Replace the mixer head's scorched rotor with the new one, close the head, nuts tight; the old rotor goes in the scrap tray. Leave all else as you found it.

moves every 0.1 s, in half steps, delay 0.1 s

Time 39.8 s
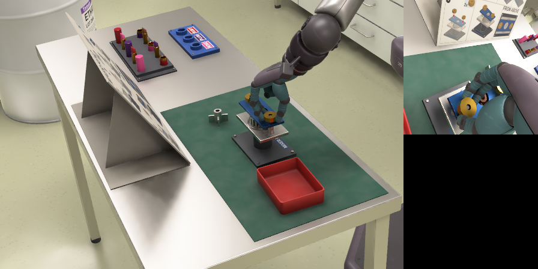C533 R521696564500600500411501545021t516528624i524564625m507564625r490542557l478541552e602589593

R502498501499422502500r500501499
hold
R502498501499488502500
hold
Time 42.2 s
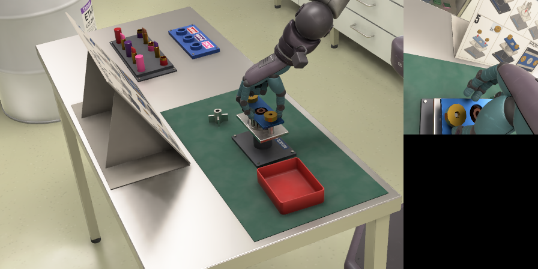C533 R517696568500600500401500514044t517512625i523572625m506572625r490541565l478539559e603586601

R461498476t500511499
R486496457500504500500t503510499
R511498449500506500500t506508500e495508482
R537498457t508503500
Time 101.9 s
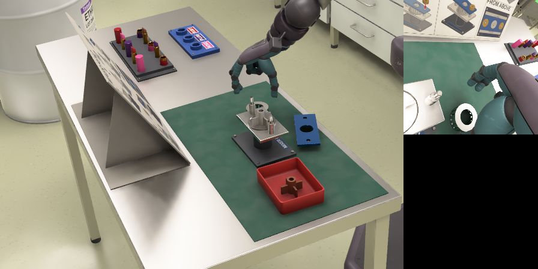C533 R515700602500600500410500543076t515501625i524593625m506593625r490540566l478539559e602585606

R501574534500510500500e448532462
R501558513500506500500e460528463
R502532504
hold
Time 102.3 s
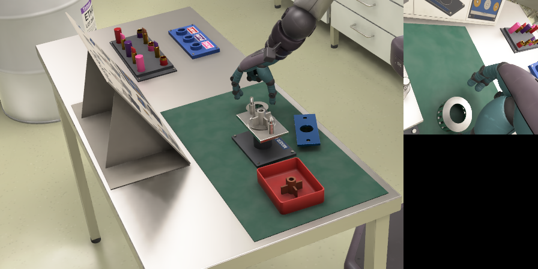C533 R515712610500600500413500549076t515501625i524593625m506593625r490540566l478539559e594590601

hold
hold
hold
R502510501t500504500i500495500m500495500
R504520501
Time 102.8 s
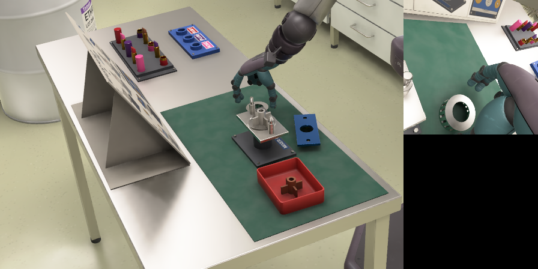C533 R515713610500600500413500550076t515501625i524593625m506593625r490540566l478539559e593591600

R504528501i500495500m500495500
R503526499t500504500i500495500m500495500
R502522501t500504500i500495500m500495500
R502514501i500495500m500495500
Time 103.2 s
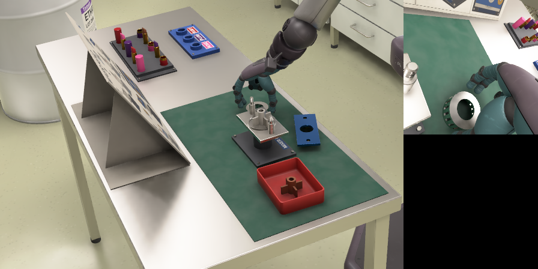C533 R515717610500600500413500550066t515505625i523587625m506587625r490540566l478539559e591593596

Rt500504500i500495500m500495500
R502502501t500504500i500495500m500495500
Rt500504500i500495500m500495500
Rt500504500i500495500m500495500
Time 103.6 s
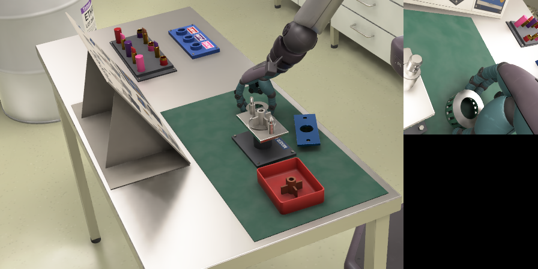C533 R515719610500600500413500550055t515510625i523580625m506581625r490540566l478539559e590594593

Rt500504500i500499500m500499500
Rt500505500i500499500m500498500
Rt501513498i500495499m500495498r500500497l501501498
R501498503t501521497i499490499m500490497
R501488503500498500500t501521497i499489499m500489497r500500497l501500497
R501474503500494500500t501522496i499488498m500487497r500500497l500500498
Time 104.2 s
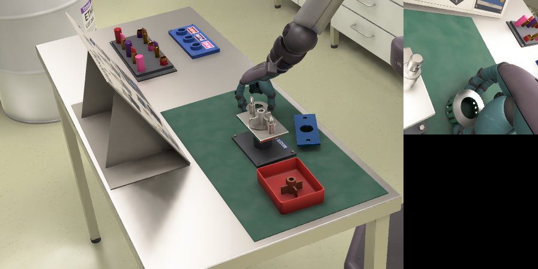C533 R515719610500600500413500550049t515513624i524577625m506578625r490540564l479540558e590594593

R502446501500490500500i499488498r500500497l500500498
R502422501500486500500t501523496r500500497l500500498
R502400501500480500500m500489497r500500497l501501498
R503390499500476500500
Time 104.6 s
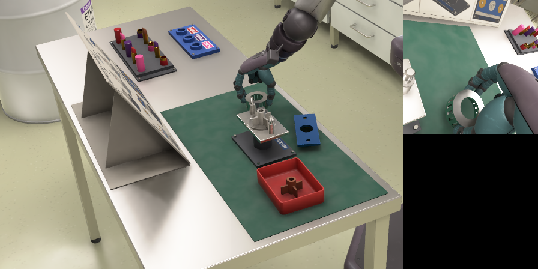C533 R515710610500600500410500544049t515513624i524577625m506577625r490540561l479540555e594590601

R502386482500472500500r500501497l500501498
R501392457500468500500
R502412419500468500500
R504436389500470500500t502523496r500501499l500501498
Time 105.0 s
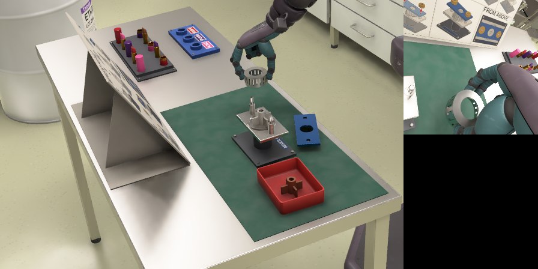C533 R515691605500600500404500529049t515513624i524577625m506577625r490541558l478541553e607582614

R505468370500474500500
R503492369500478500500
R504520389498484499500r499501499
R503534417498490499500
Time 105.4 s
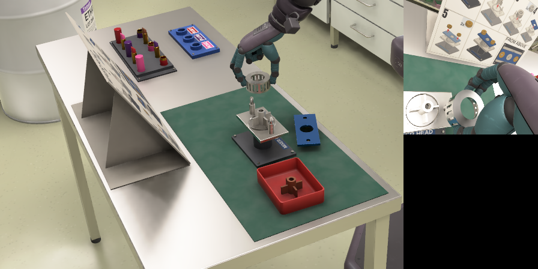C533 R515686584500600500401500514049t515513624i524577625m506577625r490541557l478542551e609582614

R503530453
hold
R502502497499498502500
hold
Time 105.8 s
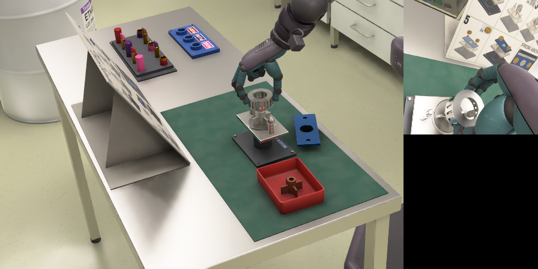C533 R516690575501600500401501511049t515513624i524577625m506577625r490542556l478542551e605584609

hold
R501508503
R502518501
R502528501
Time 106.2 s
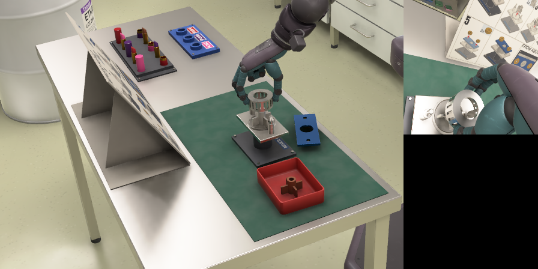C533 R516691575500600500400500510049t515513624i524577625m506577625r490542556l478542551e605584609

R502528501
R501524503
R501520503
R501516503
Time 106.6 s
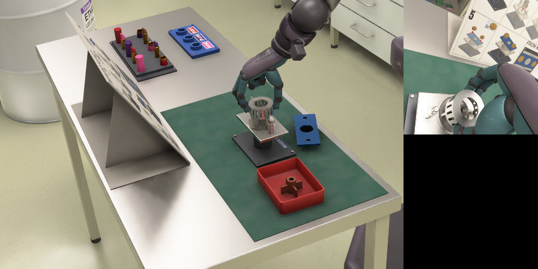C533 R516696575500600500400500510049t515513624i524577625m506577625r490542556l478542551e602585606

R501514503e488504496
R502516501e488506496
R502518501
R501518503
